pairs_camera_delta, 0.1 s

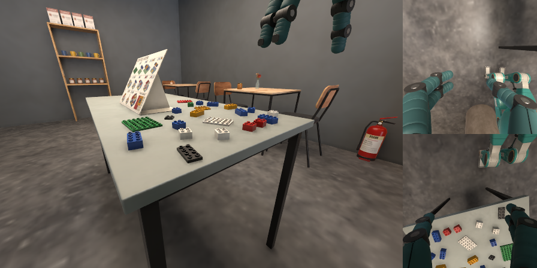R 156 -137 217, 0 94 35, -91 14 -39, 126, tips 0 -75 146, 12 74 147, -12 74 147. L -457 -30 -48, 0 94 35, 91 -15 39, 60, tips 0 39 145, 12 -38 147, -12 -38 147. Base. Camera 150, 0 -94 -35

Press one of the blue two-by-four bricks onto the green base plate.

R: position x=+1 y=+0 z=+1 rotation rx=-0.1 ry=+0.0 rz=+0.1 | L: position x=+1 y=-1 z=+0 rotation rx=-0.1 ry=+0.0 rz=+0.1 thumb thumb_x=+0 thumb_y=+0 thumb_z=+0 index index_x=+0 index_y=-1 index_z=+0 middle middle_x=+0 middle_y=-1 middle_z=+0 | base forward=+3 left=-11 turn_left=+0.9
